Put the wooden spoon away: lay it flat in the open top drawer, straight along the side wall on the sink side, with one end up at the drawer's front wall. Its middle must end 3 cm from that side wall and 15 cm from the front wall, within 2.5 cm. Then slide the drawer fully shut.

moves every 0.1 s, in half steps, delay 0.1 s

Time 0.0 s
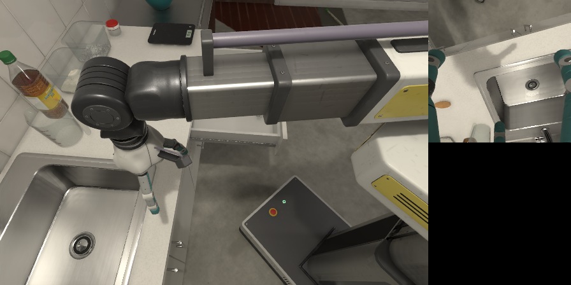C559 R464615305500600500423500437142t500418647i571541647m429541647e489553306

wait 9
R498500504
R492500521500504502500t500504500i497498500m503498500
R485500544500510502500t500507500i494496500m506497500
R477500567500514502500t500510500i491495500m509495500
R471500582500516504500t500510500i491495500m509495500
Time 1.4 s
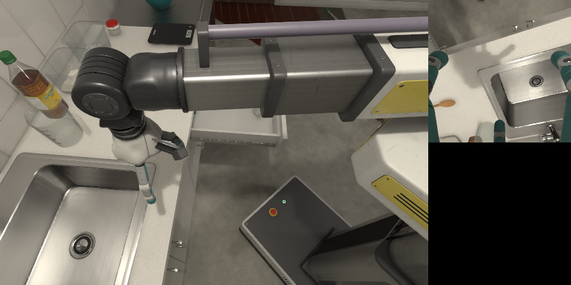C559 R462615311499600500420500440137t500423647i566538647m434538647e487553310

R468500592501518506500t500509500i491495500m509495500
R465500600501520506500t500507500i491495500m509495500
R463500603501520506500t500505500i491495500m509495500
R463500603501520506500t500505500i491495500m509495500
R465500602501520506500t500506500i491495500m509494500
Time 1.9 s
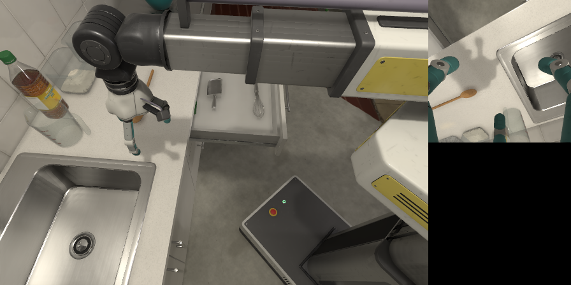C559 R452615337495600500411496455108t500436647i553530647m447531647e481553330

R463498603498522504500t500507500i491495500m509494500
R463498601498522504500t500508500i490494500m509494500
R463498601501520506500t500508500i490494498m510495498
R465500602501520506500t500508500i490494494m510494494
R465500602499520506500t500508500i490494490m510494490
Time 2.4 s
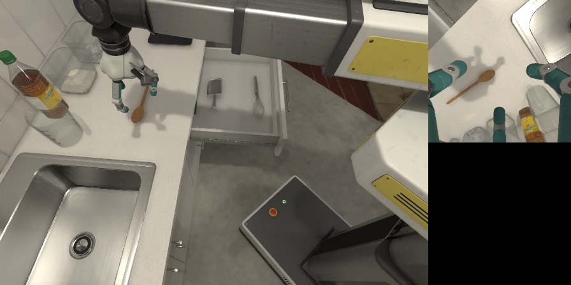C559 R441615367490599501404490475076t500448647i537521645m463522645e471553358

R463498603499520506500t500508500i491495488m510494488
R463498603499520506500t500509496i491495491m509495491
R465498602499522506500t500510492i495497495m508496495
R465498600498522504500t500511488i497498498m503499498
R464498596498520504500t500511489i497498499m503499499
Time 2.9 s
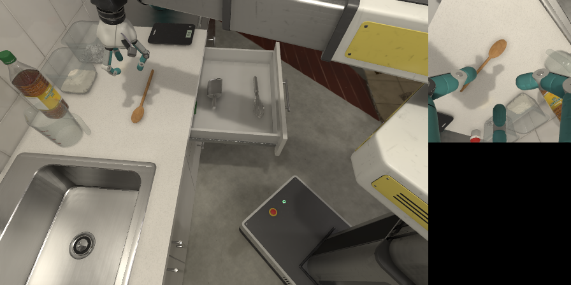C559 R432614392485599501401485493049t500461642i526515633m475514633e464553378

R466498592499518506500t500511493
R472498579499516506500t500505500i496498498m504497498
R477500567498512504500t500503502i489494494m511493494
R483500548498510502500t500495501i499500500m500499500
R488500534500506502500t500499498i502501502m498502502
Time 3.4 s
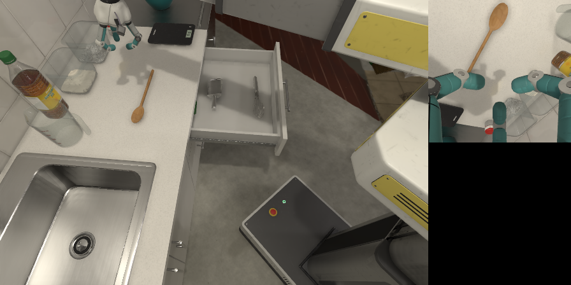C559 R424614413482598502402481508032t500472635i519511630m482510630e457553398

R496498517t500503497i504502503m495503503
R500498504500502500500i503501501
R500498500t500503499m499501500
R500500500500500500500i501501500
hold
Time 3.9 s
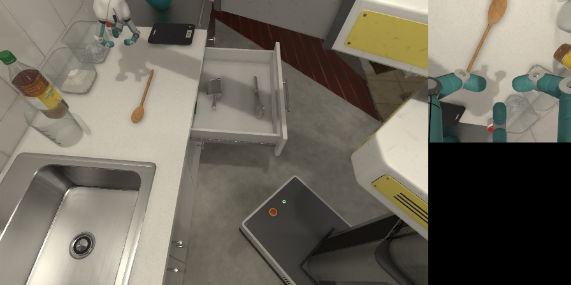C559 R422614416481598502402481510037t500473632i523513632m478513632e455553402

R500504500
R500514500e500514500
R500524500e500524500
R500534500e500534500
R500542500e500540500
R500550500e498544500
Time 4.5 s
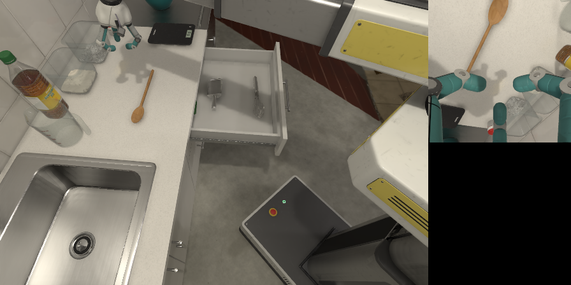C559 R422620416481598502402481510037t500473632i523513632m477513632e456561402

R500558500e496544500
R500558500e496544500
R500558500e498544500
R500556500e500544500
R500558500e500544500
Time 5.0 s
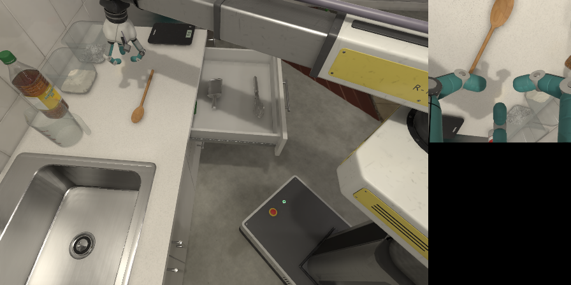C559 R422631416482598502402482510037t500473632i523513632m477513632e455571402

R500558500e500544500
R500558500e500544500
R502556500e500544500
R502556500e500544500
R500556500e500544500
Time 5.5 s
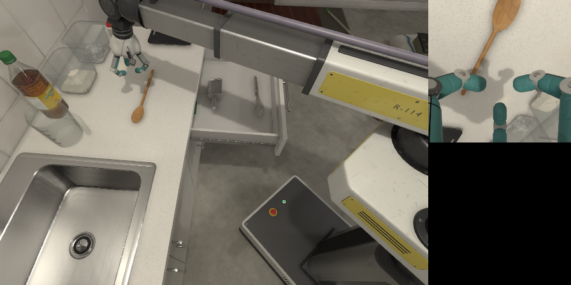C559 R422644416482598502402482510037t500473632i523513632m477513632e455583402

R500558500e498544500
R500556500e498544500
R500556500e500544500
R500556500e500544500
R500558500e498544500
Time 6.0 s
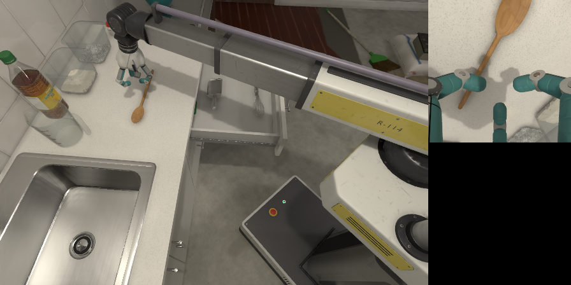C559 R422657416482598502402482510037t500473632i523513632m477513632e455598402

R500556502e500544500
R500556502e500544500
R500554500e502544500
R500546500e504544500
R500536500e504538500
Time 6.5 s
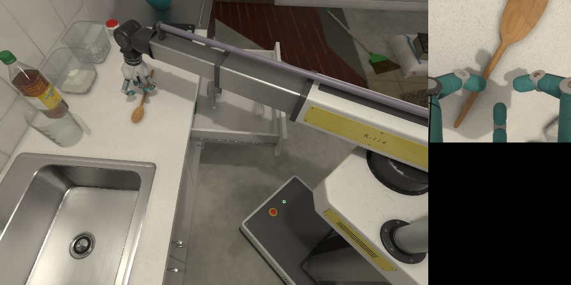C559 R422669416482598502402482510037t500473632i523513632m477513632e455608402

R500522500e502524500
R500508500e500508500
hold
hold
hold
hold
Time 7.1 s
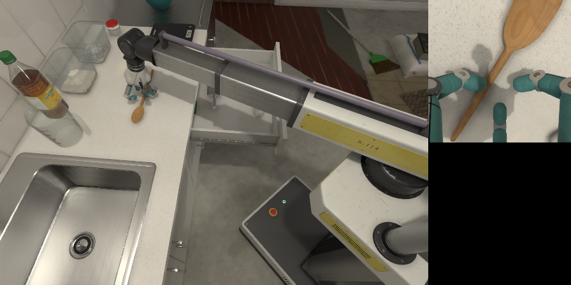C559 R422674416481598502402481510037t500473632i523513632m477513632e455614402

R500502500
R500504500
R500506500
R500506500
R500508500
R500508500
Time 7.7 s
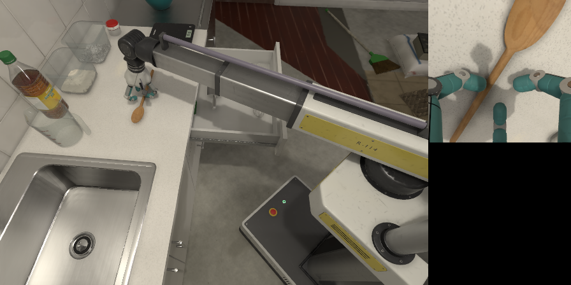C559 R422675416481598502402481510037t500473632i523513632m477513632e455615402

R500510500
R502510500
R502510500
R500508500
R500508500
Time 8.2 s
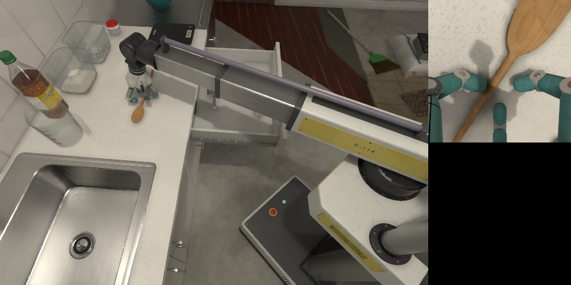C559 R423678416481598502402481510037t500473632i523513632m477513632e456617402

R500510500
R500510500
R498498500e500496500
hold
Rt500497502
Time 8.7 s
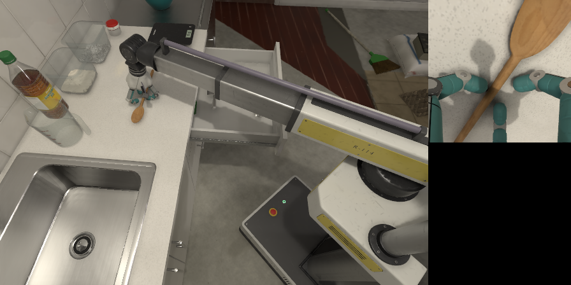C559 R423679416482598502402482510036t500474631i523513632m477513632e455619402

Rt500498502
hold
Rt500502501i498499500m502498500
Rt500505500i496498500m504497500
hold
Rt500504500i496498500m504498500
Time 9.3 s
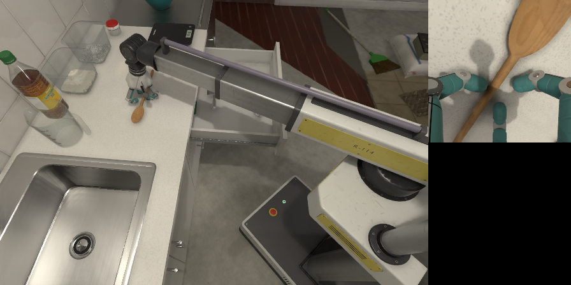C559 R422679416481598502402481510031t500477632i521512632m480512632e455618402

Rt500503500i496497500m504498500
Ri496497500m504498500
Rt500503500i496497500m504498500
Rt500503500i496498500m504498500
Rt500504500i496498500m504498500
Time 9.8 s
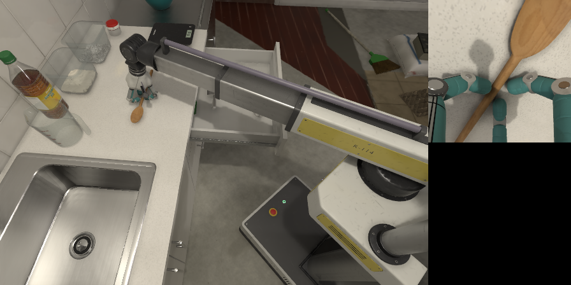C559 R422679416481598502402481510020t500481633i515509632m485509632e455618402

Rt500504500i496498500m504497500
Rt500504500i496498500m504497500
Rt500499500i496498500m504497500
Ri496497500m504497500
Ri496497500m505497500
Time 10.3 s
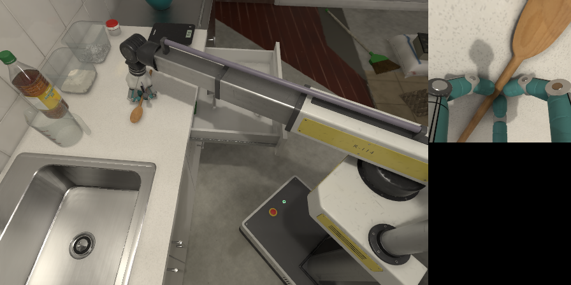C559 R422679416481598502402481510011t500483633i510507633m490507633e455618402

Ri496497500m505497500
Ri496497500m505496500
Rt500501500m502497499
Rt500504498i497497497m503497496
Rt500507496i494496494m506495493
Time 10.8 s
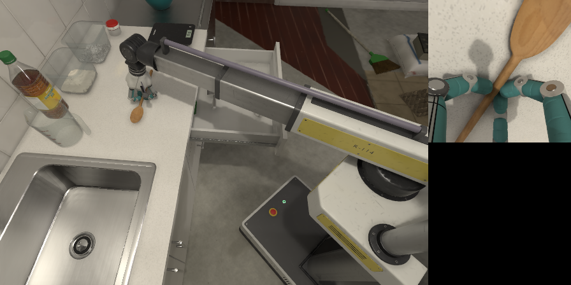C559 R422679416481598502402481510007t500482633i507505634m493505634e455618402

Rt500509495i492494492m509494491
hold
Ri492494493m509494493
hold
hold
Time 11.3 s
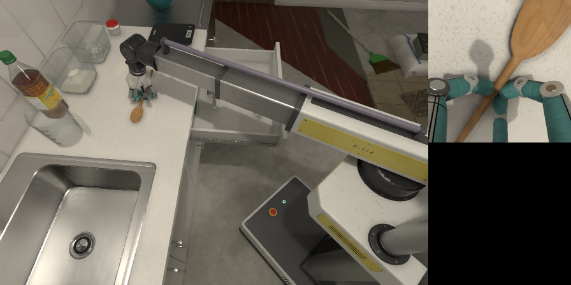C559 R422679416481598502402481510005t500483632i506505632m494505633e456618402

R500496500
R500484500e500484500
R500468500e500470500
R500458500e500460500
R500460500e500462500
